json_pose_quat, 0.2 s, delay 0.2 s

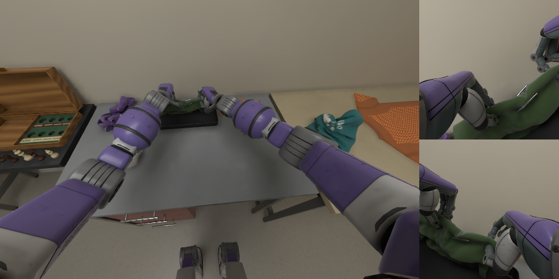R 706 -7 876, 39 44 -81, 86 13 49, 0, tips 17 37 107, 21 50 108, 6 45 63, -10 43 56. L 719 129 889, 44 0 -90, -90 0 -44, 8, tips 15 -23 124, 22 -47 124, 4 -45 125, -12 -47 122. Base. Head -5 55. Camera 142 -6 1342, 57 -5 -82, -9 -100 0
{"right": {"position": [0.706, -0.007, 0.876], "rotation": [0.021, 0.585, 0.750, 0.308], "gripper": 0.000, "thumb": [0.017, 0.037, 0.107], "index": [0.021, 0.050, 0.108], "middle": [0.006, 0.045, 0.063], "ring": [-0.010, 0.043, 0.056]}, "left": {"position": [0.719, 0.129, 0.889], "rotation": [0.159, -0.688, 0.690, -0.160], "gripper": 0.008, "thumb": [0.015, -0.023, 0.124], "index": [0.022, -0.047, 0.124], "middle": [0.004, -0.045, 0.125], "ring": [-0.012, -0.047, 0.122]}, "base": [0.000, 0.000, 0.000], "head": [-0.086, 0.958]}

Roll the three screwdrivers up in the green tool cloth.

{"right": {"position": [0.685, -0.007, 0.864], "rotation": [0.011, 0.589, 0.750, 0.301], "thumb": [0.018, 0.044, 0.103], "index": [0.021, 0.044, 0.104], "ring": [-0.010, 0.042, 0.056]}, "left": {"position": [0.698, 0.128, 0.877], "rotation": [0.150, -0.690, 0.692, -0.149], "gripper": 0.000, "thumb": [0.016, -0.036, 0.122], "index": [0.021, -0.042, 0.122], "middle": [0.004, -0.044, 0.124], "ring": [-0.012, -0.046, 0.121]}}
